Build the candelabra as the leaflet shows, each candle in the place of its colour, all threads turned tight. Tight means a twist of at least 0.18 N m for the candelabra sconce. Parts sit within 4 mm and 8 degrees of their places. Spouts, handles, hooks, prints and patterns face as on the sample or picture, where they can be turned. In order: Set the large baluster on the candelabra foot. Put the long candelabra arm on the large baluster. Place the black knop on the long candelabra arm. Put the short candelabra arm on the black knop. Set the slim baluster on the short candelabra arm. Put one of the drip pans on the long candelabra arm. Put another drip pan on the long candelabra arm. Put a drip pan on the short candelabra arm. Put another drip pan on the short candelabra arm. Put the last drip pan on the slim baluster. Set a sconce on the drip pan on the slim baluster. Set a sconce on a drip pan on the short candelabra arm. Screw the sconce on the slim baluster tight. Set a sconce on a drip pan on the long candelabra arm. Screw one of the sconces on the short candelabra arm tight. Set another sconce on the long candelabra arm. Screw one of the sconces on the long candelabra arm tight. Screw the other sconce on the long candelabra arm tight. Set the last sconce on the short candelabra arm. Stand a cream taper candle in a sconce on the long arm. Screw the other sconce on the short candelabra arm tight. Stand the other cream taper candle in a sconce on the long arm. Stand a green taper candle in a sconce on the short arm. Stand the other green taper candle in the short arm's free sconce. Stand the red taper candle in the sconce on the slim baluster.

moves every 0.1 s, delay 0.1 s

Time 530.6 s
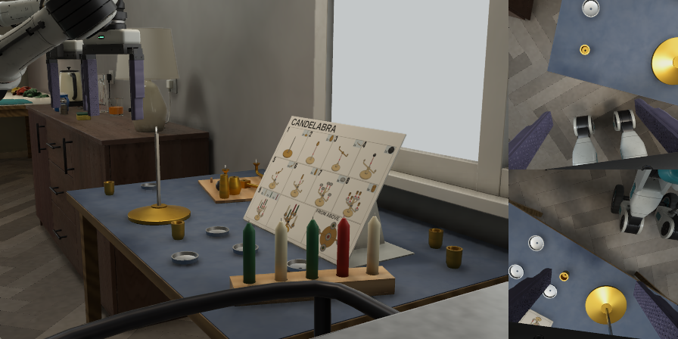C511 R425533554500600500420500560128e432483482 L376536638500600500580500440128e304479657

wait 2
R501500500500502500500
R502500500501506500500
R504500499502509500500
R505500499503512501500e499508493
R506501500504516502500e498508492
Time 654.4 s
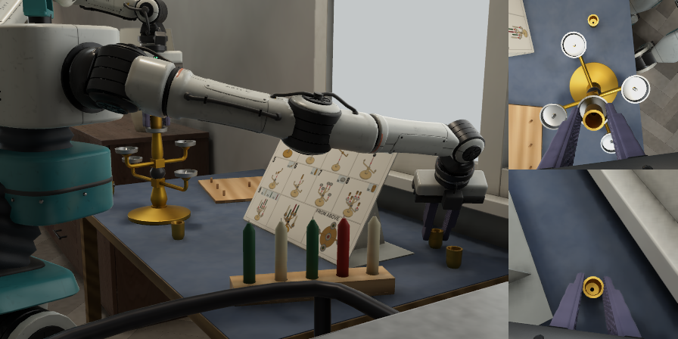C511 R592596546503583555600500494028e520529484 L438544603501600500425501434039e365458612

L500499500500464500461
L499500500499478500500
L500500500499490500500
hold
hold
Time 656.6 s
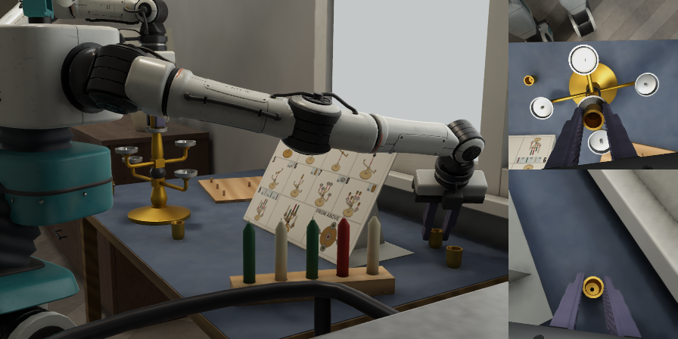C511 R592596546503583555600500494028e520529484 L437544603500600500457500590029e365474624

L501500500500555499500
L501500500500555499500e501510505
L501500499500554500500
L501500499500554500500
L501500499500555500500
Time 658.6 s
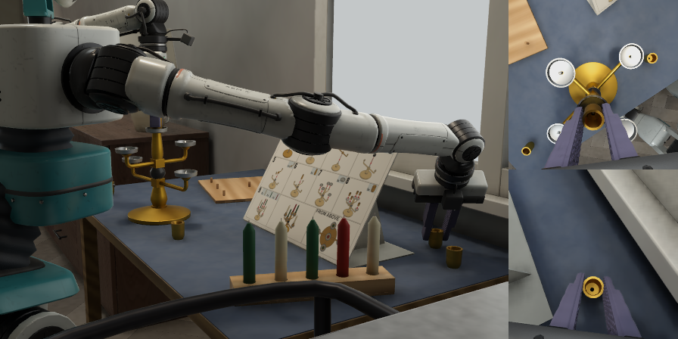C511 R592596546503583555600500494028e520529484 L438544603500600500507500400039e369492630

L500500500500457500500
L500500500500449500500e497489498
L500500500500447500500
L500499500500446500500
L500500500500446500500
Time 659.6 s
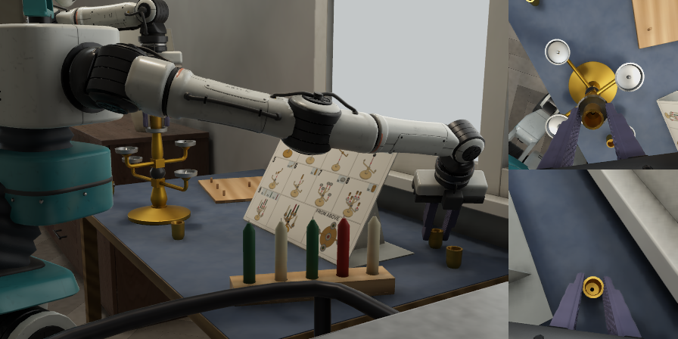C511 R592596546503583555600500494028e520529484 L438544603500600500591500541039e367483628

L500500500500446500500
L500499500500446500500
L500500500500446500500
L500500500500445500500e498487494
L500500500500445500500
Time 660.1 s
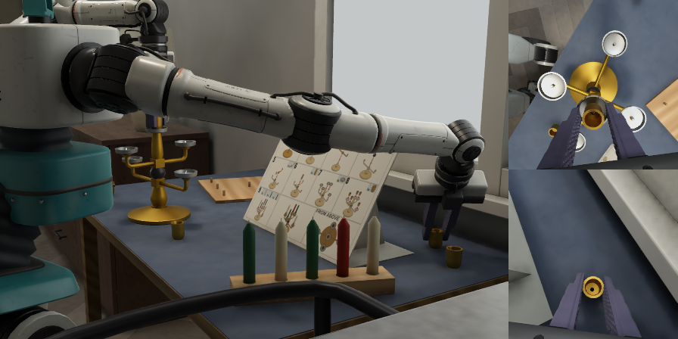C511 R592596546503583555600500494028e520529484 L438544603500600500511500599039e366476625

L500500500500446500500
L500500500500446500500
L500499500500446500500e498485492
L500500499500446500500
L500500500500446500500
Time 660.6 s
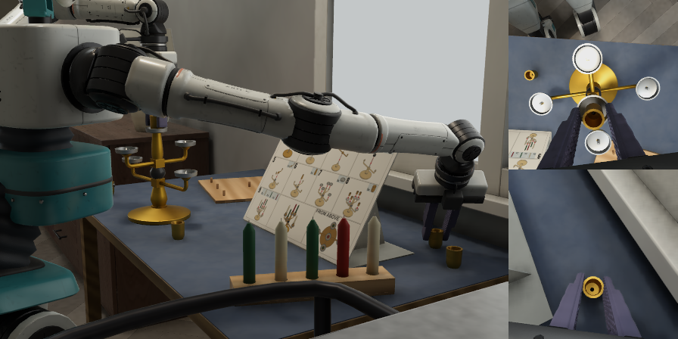C511 R592596546503583555600500494028e520529484 L438544603500600500419500559039e365469621

L500500500500446500500
L500500500500446500500e499484488
L500500500500446500500
L500499500500445500500
L500500500500445500500
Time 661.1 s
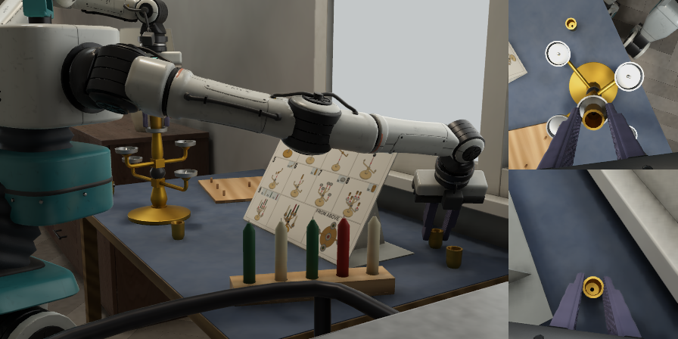C511 R592596546503583555600500494028e520529484 L438544603500600500408500460039e365461615

L500500500500447500500
L500500500500455500500
L500500500500464500461
L500500500500478500500
L500500500500490500500
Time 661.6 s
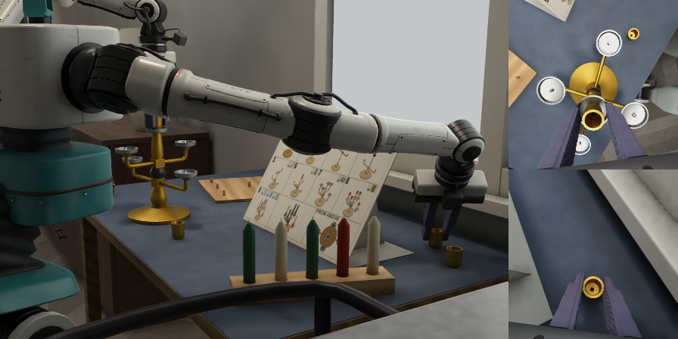C511 R592596546503583555600500494028e520529484 L438544603500600500469500405039e366455609

hold
L500500500499499500500
hold
L500500500500500500500
hold
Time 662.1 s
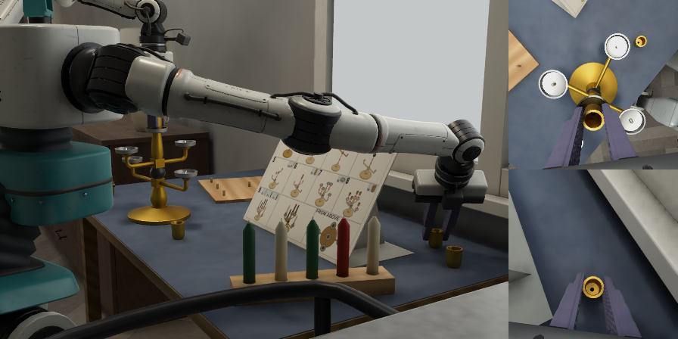C511 R592596546503583555600500494028e520529484 L438544603500600500474500403028e366455609

hold
L500500500500515500500
L500500500500531500500
L500500500500543500500
L500500500500551500500e499512512
L500500500500554500500
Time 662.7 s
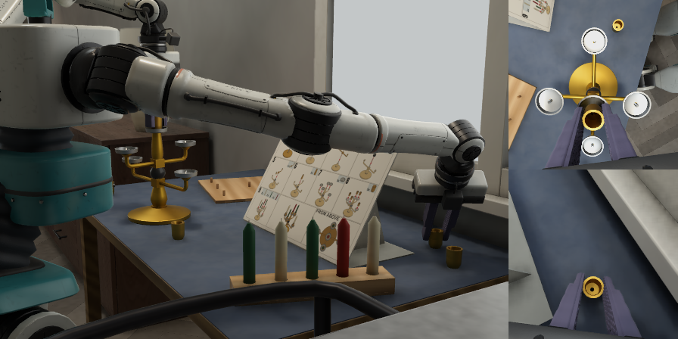C511 R592596546503583555600500494028e520529484 L438544603500600500423500437028e365460614

L500500500500554500500
L500500500500554500500
L500500500500554500500
L501500500500554499500
L501500500500554499500e500512508
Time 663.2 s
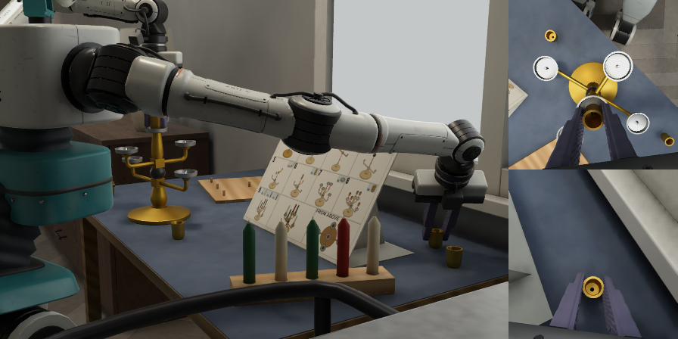C511 R592596546503583555600500494028e520529484 L437544603500600500406500534028e365468621

L501500500500554500500
L501500500500555500500
L501500500500555500500
L501500500500554500500
L501500500500554500500e500511506
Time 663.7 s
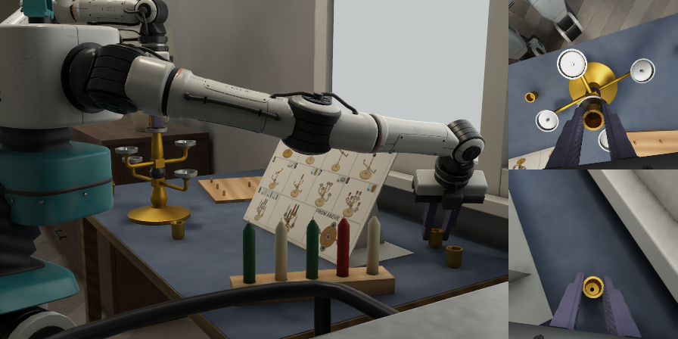C511 R592596546503583555600500494028e520529484 L437544603500600500482500598028e366476625

L501500500500554500500
L501500499500555500500
L501500499500555500500
L501500499500554500500e502509503
L501500499500554500500
